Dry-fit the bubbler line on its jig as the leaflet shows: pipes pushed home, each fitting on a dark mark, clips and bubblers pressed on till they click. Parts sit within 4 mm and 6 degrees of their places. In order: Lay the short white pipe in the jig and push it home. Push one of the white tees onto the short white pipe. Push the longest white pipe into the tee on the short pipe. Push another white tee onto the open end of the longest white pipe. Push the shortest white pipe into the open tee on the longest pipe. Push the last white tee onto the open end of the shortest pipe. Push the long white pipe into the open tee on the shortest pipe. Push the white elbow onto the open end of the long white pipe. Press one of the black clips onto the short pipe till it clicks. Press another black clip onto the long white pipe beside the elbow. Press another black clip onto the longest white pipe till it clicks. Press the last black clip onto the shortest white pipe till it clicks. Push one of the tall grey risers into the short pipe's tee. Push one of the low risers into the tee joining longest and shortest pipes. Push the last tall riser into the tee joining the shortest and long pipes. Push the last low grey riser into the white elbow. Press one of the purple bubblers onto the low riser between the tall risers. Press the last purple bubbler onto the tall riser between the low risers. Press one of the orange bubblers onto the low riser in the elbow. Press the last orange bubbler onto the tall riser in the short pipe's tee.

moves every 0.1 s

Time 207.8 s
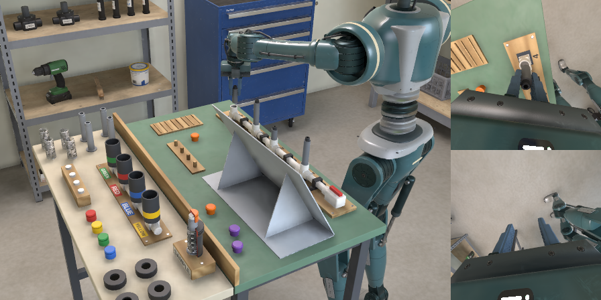C532 R659718748500600500546499411050e728643731 L508725712500600500600500498020e517649640

L498504500499501500500
L497509500
L498513500e503503505
L499515500e502505502
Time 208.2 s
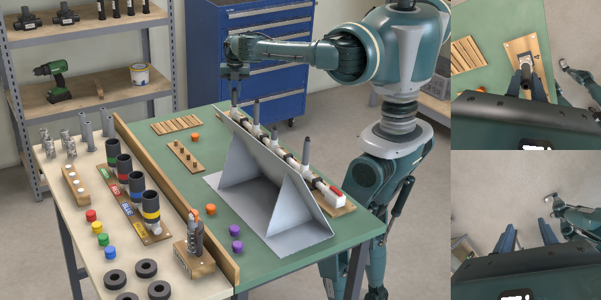C532 R659718748500600500546499411050e728643731 L507728712500600499600500497020e518650642

L500515500e502508503
L501515499e502508502
L500512500
L500509500
